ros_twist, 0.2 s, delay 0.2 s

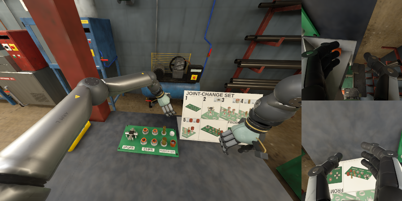R 394 -325 132, 0 0 -100, 13 99 0, 42, tips 0 -30 145, 23 29 147, 0 29 146, -23 29 147. L 678 -87 71, 0 -56 -83, 100 0 0, 55, tips 0 37 145, 23 -36 146, 0 -36 146, -23 -36 146. Base. Head 6 37. Camera 141 7 561, 79 8 -61, 10 -100 0

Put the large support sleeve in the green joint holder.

right_twist: {linear: {x: 0.000, y: 0.000, z: 0.000}, angular: {x: 0.00, y: 0.00, z: 0.00}}
right_gripper: {position: 0.043}
right_thumb: {thumb_x: 0.000, thumb_y: 0.000, thumb_z: 0.000}
right_index: {index_x: 0.000, index_y: 0.000, index_z: 0.000}
right_middle: {middle_x: 0.000, middle_y: 0.000, middle_z: 0.000}
right_ring: {ring_x: 0.000, ring_y: 0.000, ring_z: 0.000}
left_twist: {linear: {x: -0.032, y: -0.013, z: -0.034}, angular: {x: -0.24, y: 0.06, z: -0.36}}
left_gripper: {position: 0.048}
left_thumb: {thumb_x: 0.000, thumb_y: -0.010, thumb_z: -0.002}
left_index: {index_x: 0.000, index_y: 0.005, index_z: 0.000}
left_middle: {middle_x: 0.000, middle_y: 0.005, middle_z: 0.000}
left_ring: {ring_x: 0.000, ring_y: 0.005, ring_z: 0.000}
cmd_vel: {linear: {x: 0.000, y: 0.000}, angular: {z: 0.00}}
head: {pan: 0.00, tilt: 0.00}
